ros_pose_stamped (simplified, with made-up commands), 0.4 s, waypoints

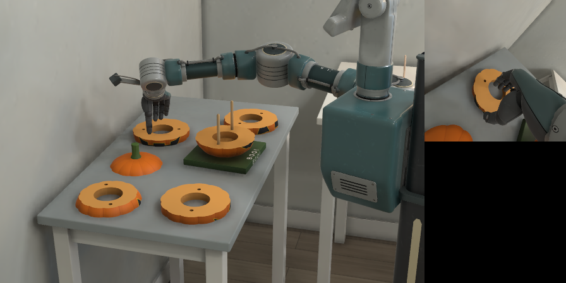R 749 -69 66, 9 -3 -100, 58 -81 8, 65, tips 15 7 124, 21 87 125, 4 86 126, -13 88 121, -28 89 109. Base. Camera -504 1350 841, 54 -74 -41, -81 -58 -2
pose: {position: {x: 0.7489, y: -0.0690, z: 0.0663}, orientation: {x: 0.952, y: 0.304, z: 0.039, w: 0.028}}
gripper: {position: 0.0646}
thumb: {thumb_x: 0.0146, thumb_y: 0.0072, thumb_z: 0.1243}
index: {index_x: 0.0207, index_y: 0.0871, index_z: 0.1254}
middle: {middle_x: 0.0037, middle_y: 0.0864, middle_z: 0.1256}
ring: {ring_x: -0.0126, ring_y: 0.0877, ring_z: 0.1212}
little: {little_x: -0.0279, little_y: 0.0889, little_z: 0.1093}
base: {forward: 0.0000, left: 0.0000, turn_left: 0.000}

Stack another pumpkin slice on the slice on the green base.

pose: {position: {x: 0.7433, y: -0.0787, z: 0.0389}, orientation: {x: 0.953, y: 0.300, z: 0.041, w: 0.032}}
gripper: {position: 0.0649}
thumb: {thumb_x: 0.0147, thumb_y: 0.0085, thumb_z: 0.1243}
index: {index_x: 0.0207, index_y: 0.0856, index_z: 0.1254}
middle: {middle_x: 0.0037, middle_y: 0.0850, middle_z: 0.1257}
ring: {ring_x: -0.0126, ring_y: 0.0862, ring_z: 0.1213}
little: {little_x: -0.0278, little_y: 0.0879, little_z: 0.1093}
base: {forward: 0.0001, left: -0.0002, turn_left: 0.000}
